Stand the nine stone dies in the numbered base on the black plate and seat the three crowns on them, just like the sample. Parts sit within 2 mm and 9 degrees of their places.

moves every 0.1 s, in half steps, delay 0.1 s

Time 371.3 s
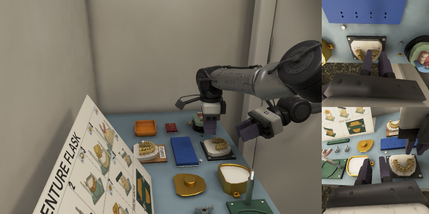C523 R559593431409536478479505598021e679559458 L542603455503600500508500600018e578533386

hold
hold
R499500498 L498500497 B500500498
R499500494500498500500 L499500494500498500500 B500500496
R499500491 L496500490 B500500495
R499500491500496500500 L495500489500496500500 B500500494
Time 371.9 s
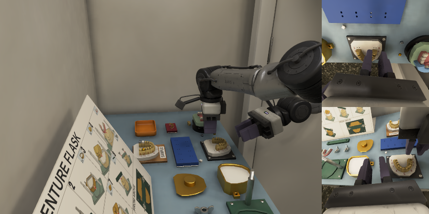C523 R559593430409536478479505598021e679559458 L542603455503600500508500600018e578533386

R497500488500496500500 L494500487 B500500492
R495500489500496500500 L495500484500496500500 B500500491
R497500483500496500500 L494500483500496500500 B500500489
R496500482500494500500 L492502479500494500500 B500500488
R496500479500494500500 L491500478500494500500 B500500486
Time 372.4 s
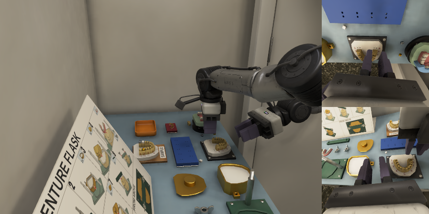C523 R559593430409536478478505598021e679560458 L542603454503600500508500600018e576534384

R496500482500494500500 L489500474500494500500 B500500485
R495500477500494500500 L490500473500494500500 B500500484
R494500475500494500500 L489500471500494500500 B500500483
R495500473500492500500 L488500470500492500500 B500500482
R494500471500492500500 L486500466500492500500 B500500481
